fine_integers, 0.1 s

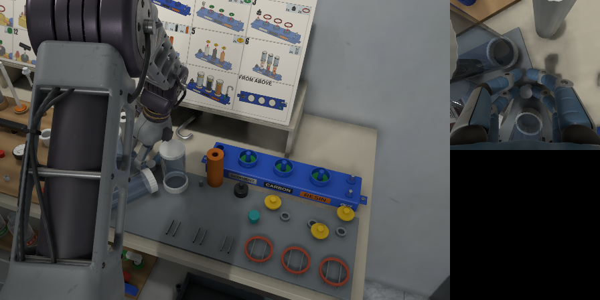R 851 217 38, -9 26 -96, 94 -30 -17, 6, tips 18 -12 145, 18 10 145, -18 17 147, -18 -17 146. Camera 287 -162 748, 66 21 -72, 32 -95 2
85071,21693,3768,-23415,-16681,-1102,595,1842,-1188,14455,1842,1006,14451,-1842,1707,14653,-1842,-1726,14639

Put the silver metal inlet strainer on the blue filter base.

85072,21693,3819,-23415,-16680,-1100,502,1842,-1139,14441,1842,922,14436,-1842,913,14424,-1842,-931,14402
